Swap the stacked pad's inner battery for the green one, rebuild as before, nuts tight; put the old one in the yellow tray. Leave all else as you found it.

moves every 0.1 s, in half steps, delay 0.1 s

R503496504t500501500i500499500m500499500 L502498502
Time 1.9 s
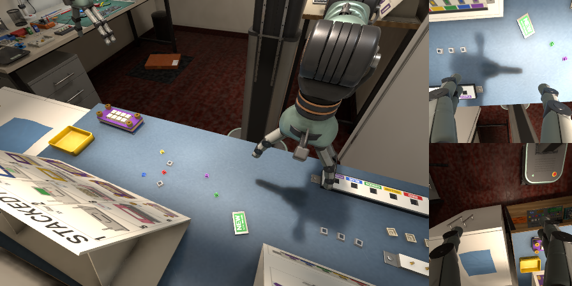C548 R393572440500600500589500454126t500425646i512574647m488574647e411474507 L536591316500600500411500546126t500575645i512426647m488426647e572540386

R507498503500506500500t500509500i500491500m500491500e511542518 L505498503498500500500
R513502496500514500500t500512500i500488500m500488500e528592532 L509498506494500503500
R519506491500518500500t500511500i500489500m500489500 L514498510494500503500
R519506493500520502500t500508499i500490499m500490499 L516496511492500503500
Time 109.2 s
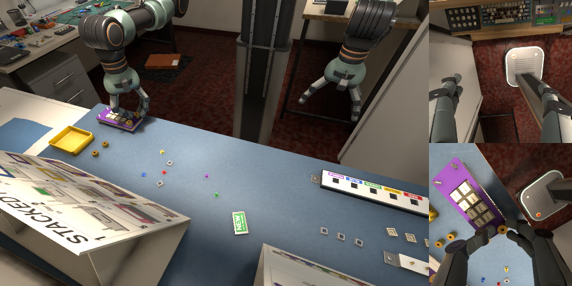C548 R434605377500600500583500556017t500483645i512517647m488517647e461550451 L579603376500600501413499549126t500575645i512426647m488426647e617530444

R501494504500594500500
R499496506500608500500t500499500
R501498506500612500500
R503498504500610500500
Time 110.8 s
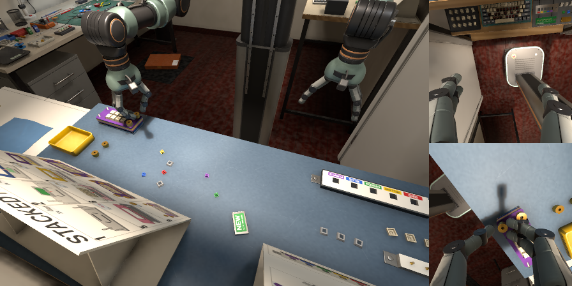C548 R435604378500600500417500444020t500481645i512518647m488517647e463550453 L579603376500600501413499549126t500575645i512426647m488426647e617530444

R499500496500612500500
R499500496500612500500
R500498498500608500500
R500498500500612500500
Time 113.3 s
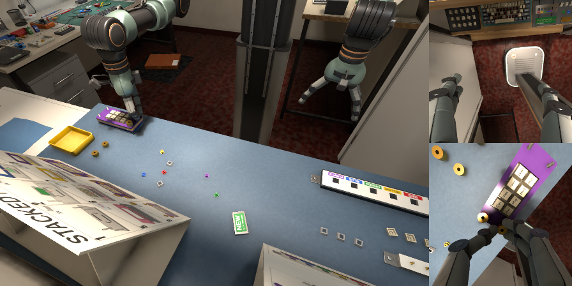C548 R435606377500600500465500594007t500488645i512511647m488511646e463550451 L579603376500600501413499549126t500575645i512426647m488426647e617530444

R504498501500390500500t500510496i500490496m500491497
R503498504500388500500t500511495m500490496
R503498504500386500500t500513494i500488495m500489495
R503498504500384500500
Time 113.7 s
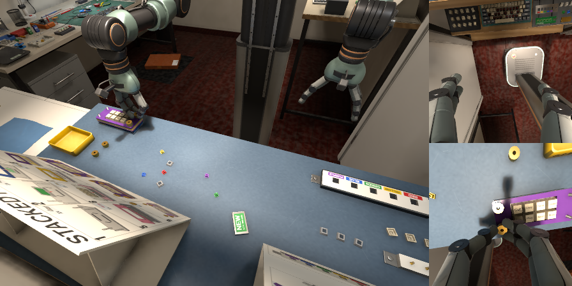C548 R435606377500600500407500538006t500488645i512511646m488511646e463550452 L579602376500600501413499549126t500575645i512426647m488426647e617530444

R501498504500388500500
R501498504500390500500
R501498504500388500500
R499498504500386500500
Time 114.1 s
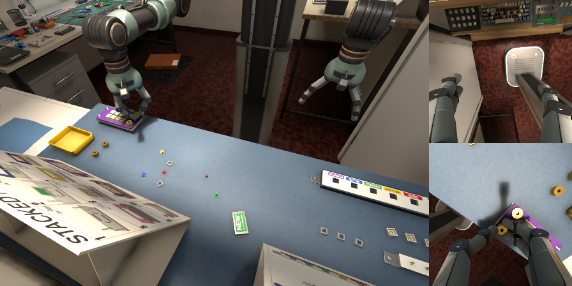C548 R435606378500600500411500454006t500488645i512511646m488511646e463550452 L579602376500600501413499549126t500575645i512426647m488426647e617530444

R499498504500386500500
R499498504500388500500
R497498505500386500500
R496498503500388500500
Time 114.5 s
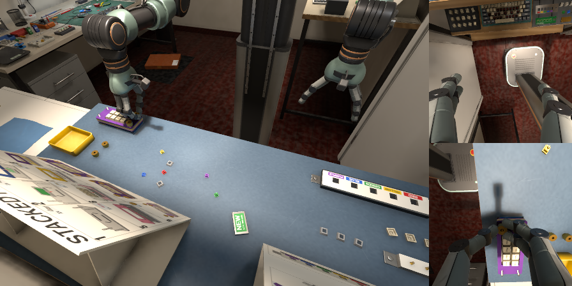C548 R435606378500600500477500403006t500488645i512511646m488511646e462550453 L579603376500600501413499549126t500575645i512426647m488426647e617530444

R496498501500384500500
R498498500500386500500
R498498498500386500500
R498498498500388500500
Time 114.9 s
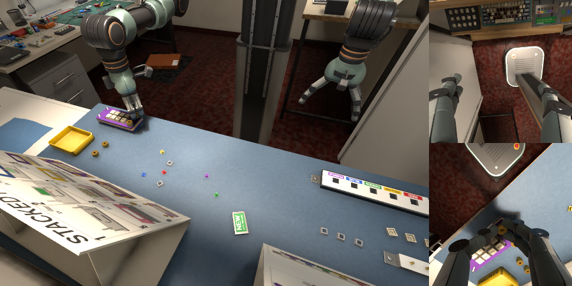C548 R434606378500600500559500419006t500488645i512511646m488511646e461550453 L579603376500600501413499549126t500575645i512426647m488426647e617530444

R498498498500384502500
R500498498500386502500
R500498498500386500500
R500500498500384500500
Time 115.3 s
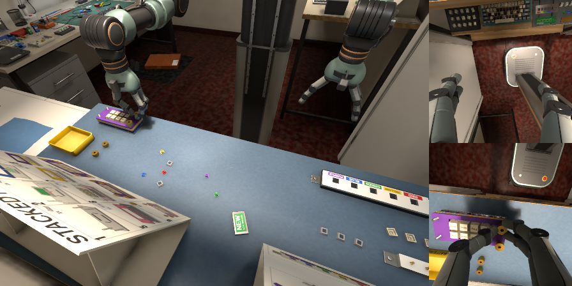C548 R434606378500600500600500490006t500488645i512510646m488511646e462550452 L579603376500600501413499549126t500575645i512426647m488426647e617530444

R500500498500396500500
R500498498500436500500
hold
hold
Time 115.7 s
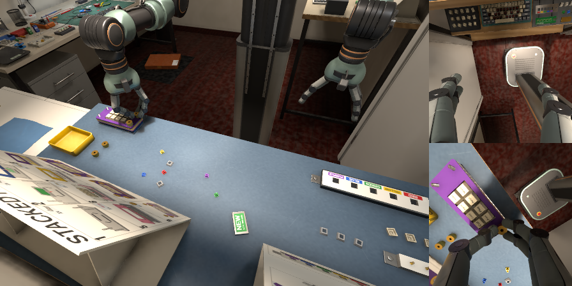C548 R434606377500600500582500558006t500488645i512510646m488511646e462550452 L579603376500600501413499549126t500575645i512426647m488426647e617530444

R500498500498500500500
hold
R498500500500500500500
hold
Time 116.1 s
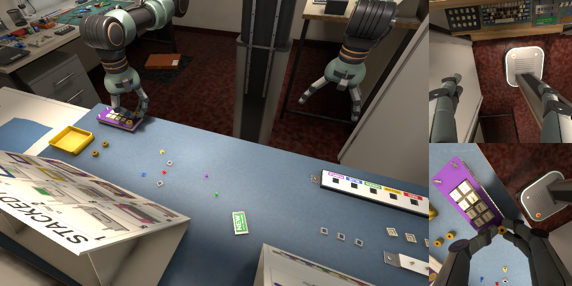C548 R434606377500600500581500559006t500488645i512511646m488511646e462550452 L579603376500600501413499549126t500575645i512426647m488426647e617530444

R500498500
hold
R500494500
R500490500
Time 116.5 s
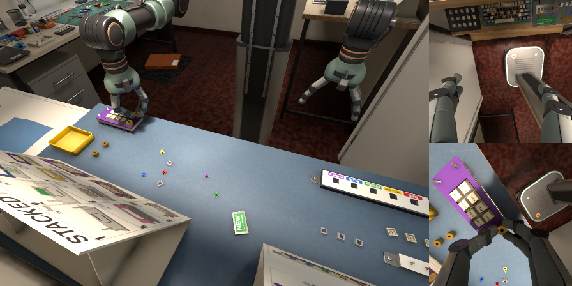C548 R434606377500600500581500559006t500488645i512511646m488511646e461550452 L579603376500600501413499549126t500575645i512426647m488426647e617530444

R500488500
R500490500
R500492500
hold
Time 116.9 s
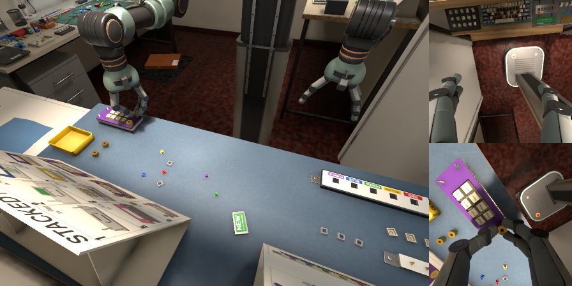C548 R434604377500600500581500559006t500488645i512510646m488511646e461550452 L579603376500600501413499549126t500575645i512426647m488426647e617530444

hold
R500500502
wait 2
R500490502
R500480500500502500500
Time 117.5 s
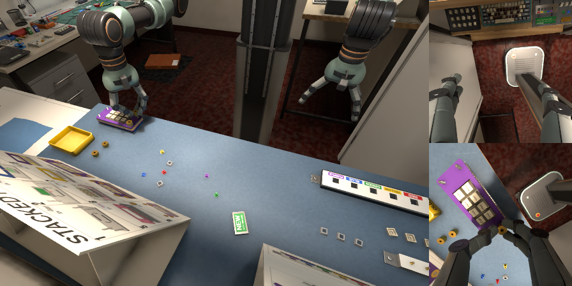C548 R434603377500600500581500559006t500488645i512510646m488511646e461550452 L579603376500600501413499549126t500575645i512426647m488426647e617530444

R500476490500510500500
R502478475500522500500
R501486451500544500500
R502496431500566500500
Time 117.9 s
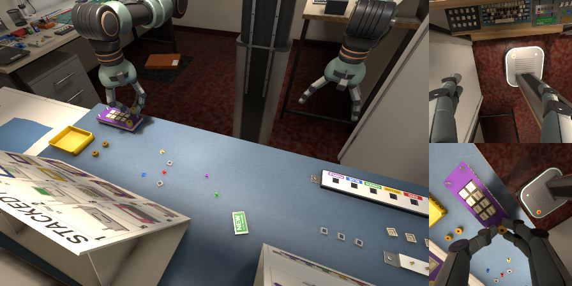C548 R434599375500600500585500552006t500488645i512510646m488511646e461550449 L579602377500600501413499549126t500575645i512426647m488426647e617530444

R505498412500584500500
R503498404500592500500
R503498414500584500500
R503502435500566500500
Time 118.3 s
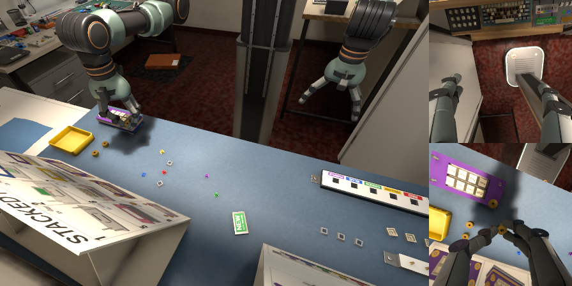C548 R435599356500600500600500495006t500488645i512510646m488511646e463548430 L579603376500600501413499549126t500575645i512426647m488426647e617530444

R501512457498544500500
R500524478498524500500
R501544492498510500500
R500558500
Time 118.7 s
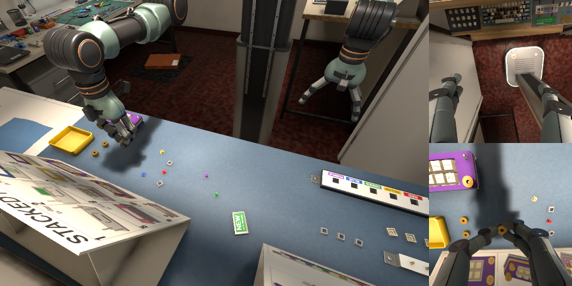C548 R435602345500600500592500460006t500488645i512510646m488511646e463545419 L579603376500600501413499549126t500575645i512426647m488426647e617530444

R500552502
R500536502
R500514502
hold
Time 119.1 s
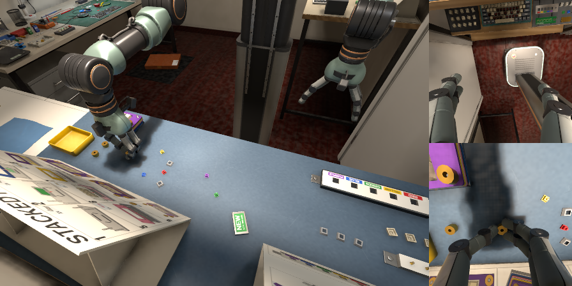C548 R435613345500600500591500459006t500488645i512510646m488511646e463545419 L579603376500600501413499549126t500575645i512426647m488426647e617530444

hold
R500498502
hold
R500498502500502500500t500507497i500494498m500495498
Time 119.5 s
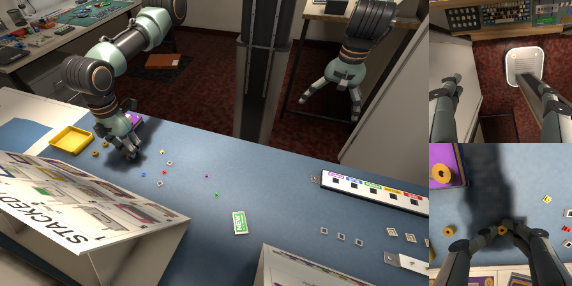C548 R435614345500600500591500459006t500488645i512510646m488511646e463545419 L579603376500600501413499549126t500575645i512426647m488426647e617530444

Rt500501500i500499500m500499500
Rt500498500i500502500m500501500
Rt500497500i500503500m500503500
Rt500497500i500504500m500504500
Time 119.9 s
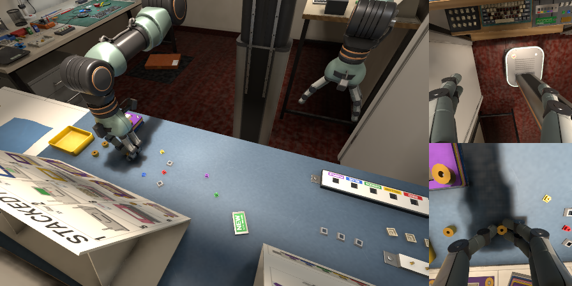C548 R435614345500600500591500459009t500486645i512512647m488512647e463545419 L579603376500600501413499549126t500575645i512426647m488426647e617530444

Rt500497500i500504500m500504500
Ri500504500m500503500
Rt500498500m500502500
Ri500502500m500502500
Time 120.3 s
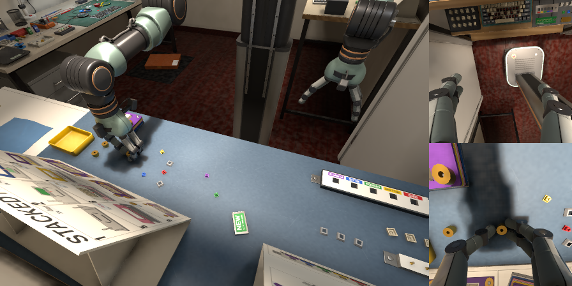C548 R435614345500600500591500459016t500483645i512516647m488516646e463545419 L579603376500600501413499549126t500575645i512426647m488426647e617530444

Rt500499500
Rt500499500
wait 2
R500480502
R500460502
R500450502
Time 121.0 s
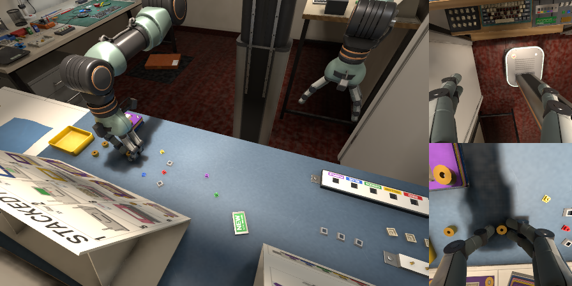C548 R435612345500600500591500459019t500481645i512518647m488518647e463545419 L579603376500600501413499549126t500575645i512426647m488426647e617530444

R501450504500502500500
R499458508500522500500
R498468513500548500500
R497480517502576500500
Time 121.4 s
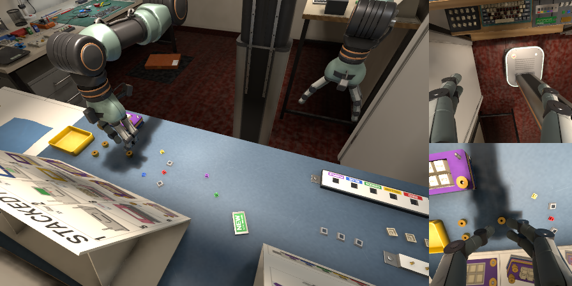C548 R435602346500600499588500452019t500481645i512518647m488518647e464546420 L579603376500600501413499549126t500575645i512426647m488426647e617530444

R497492519502598500500
R497496519500608500500
R498498521500610500500
R498498523500612500500
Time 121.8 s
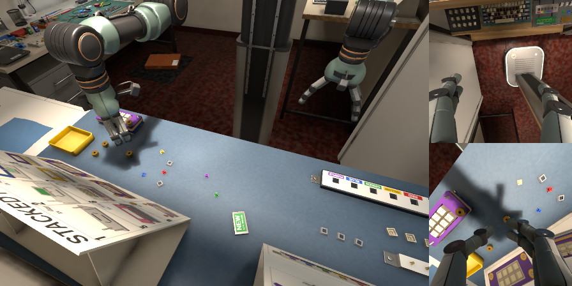C548 R434599349500600500539500408019t500481645i512518647m488518647e463547423 L579603376500600501413499549126t500575645i512426647m488426647e617530444

R498500523500612500500
R498498521498610500500
R496500521500612500500
R496498521500610500500
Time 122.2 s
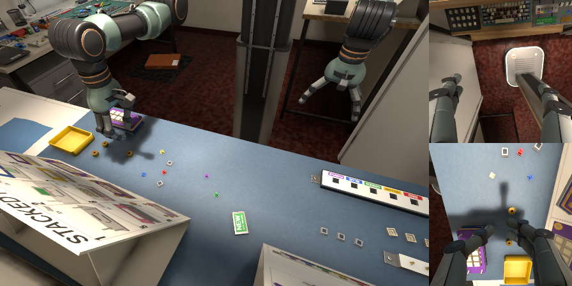C548 R434600354500600500456500410019t500481645i512518647m488518647e463548427 L579603376500600501413499549126t500575645i512426647m488426647e617530444

R498498521500610500500
R498498521500610500500
R498498521500610500500
R498500523500612500500
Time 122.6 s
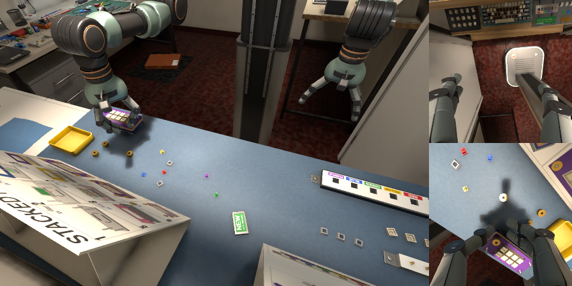C548 R433599358500600500404500472019t500481645i512518647m488518647e462548431 L579603376500600501413499549126t500575645i512426647m488426647e617530444

R498500521498610500500
R498498521498610500500
R498498521500612500500
R496498521500612500500
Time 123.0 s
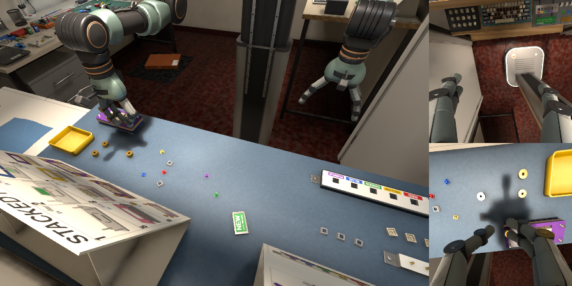C548 R432600362500600500415500553019t500481645i512518647m488518647e461549436 L579603376500600501413499549126t500575645i512426647m488426647e617530444

R496498521500610500500
R497500519500604498500
R499502516500590500500
R498508513500564500500
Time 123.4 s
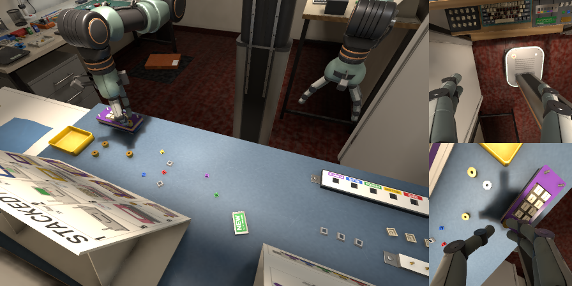C548 R431600366500600500480500598019t500481645i512518647m488518647e460549440 L579603376500600501413499549126t500575645i512426647m488426647e617530444

R499512508500532500500
R501510504500514500500
hold
hold
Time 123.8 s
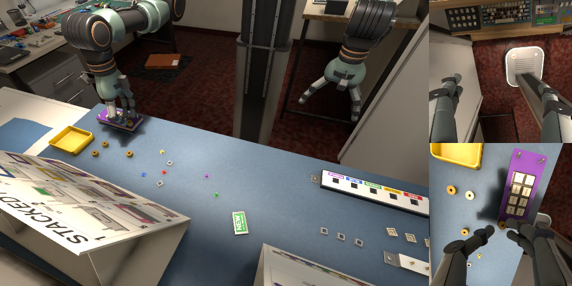C548 R431602368500600500512500599019t500481645i512518647m488518647e460549442 L579603376500600501413499549126t500575645i512426647m488426647e617530444

hold
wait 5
R498510500
R498520500
R498520500
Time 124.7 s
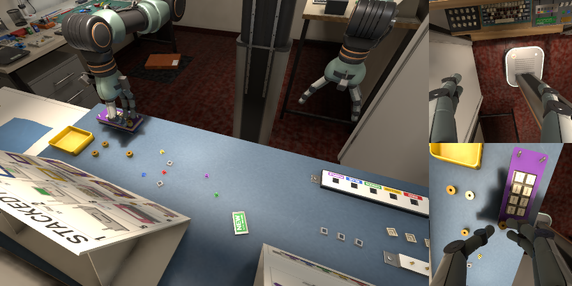C548 R431603368500600500512500599019t500481645i512518647m488518647e460549442 L579603376500600501413499549126t500575645i512426647m488426647e617530444

R500514502
hold
R500502502
hold
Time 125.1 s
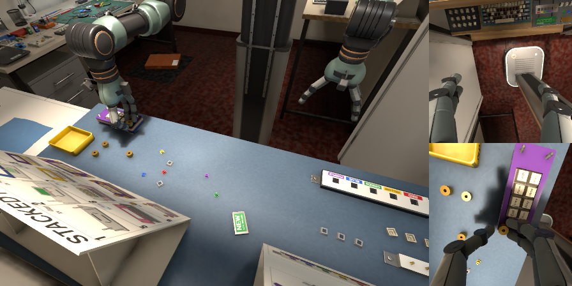C548 R431606368500600500512500599020t500481645i512518647m488518647e460549442 L579603376500600501413499549126t500575645i512426647m488426647e617530444

hold
Rt500503500i500495500m500496500
Rt500504500i500494500m500495500
Rt500504500m500495500
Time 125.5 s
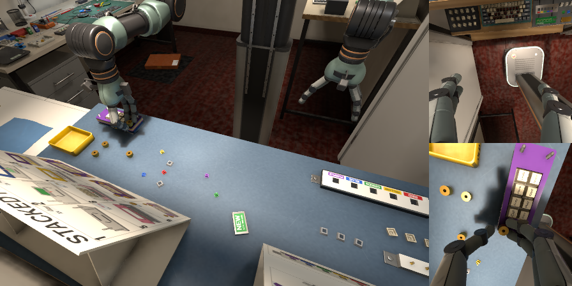C548 R431606368500600500512500599017t500482645i512516647m488517647e460549442 L579603376500600501413499549126t500575645i512426647m488426647e617530444

Rt500504501i500494500m500500499
Rt500504500i500497499m500501499
Rt500505500i500499499
Rt500505500i500500499
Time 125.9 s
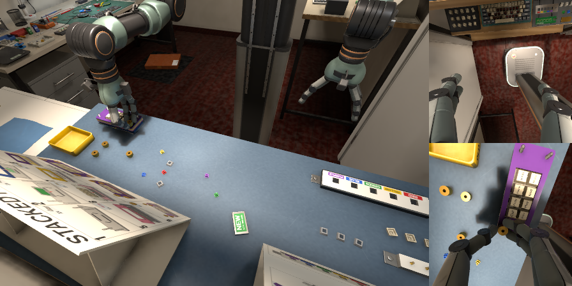C548 R431606368500600500512500599010t500487646i512512647m488517646e460549442 L579603376500600501413499549126t500575645i512426647m488426647e617530444

Rt500502499i500496499m500498500
Rt500506497i500491497m500493498
Rt500509495i500488496m500491497
R502498502500492500500i500490496
R502498500500454500500t500509496
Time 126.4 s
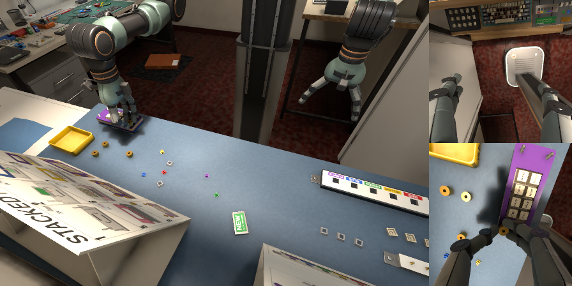C548 R431606368500600500512500599007t500489645i512511647m488516646e460549442 L579603376500600501413499549126t500575645i512426647m488426647e617530444

R504496499500412500500
R504496501500390500500
R505498503500388500500
R503498504500386500500
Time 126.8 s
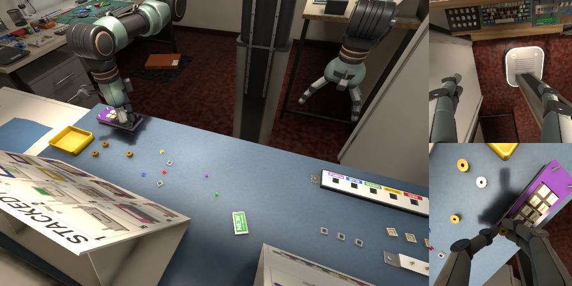C548 R431606368500600500457500590006t500489645i512511646m488515646e460550442 L579603376500600501413499549126t500575645i512426647m488426647e617530444

R503496504500388500500
R501496506500388500500
R499498506500384500500
R499498506500386500500t500510496i500491497m500493498
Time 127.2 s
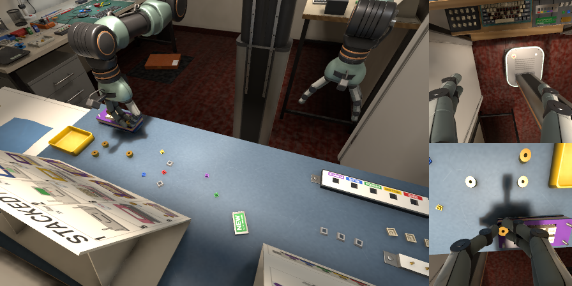C548 R432606368500600500404500527006t500489645i512510646m488515646e461550442 L579603376500600501413499549126t500575645i512426647m488426647e617530444

R497498507500386500500t500512494i500490496m500492497
R497498507500388500500t500513494i500489496m500491497
R497498507500384500500t500514493
R497496505500386500500m500490497
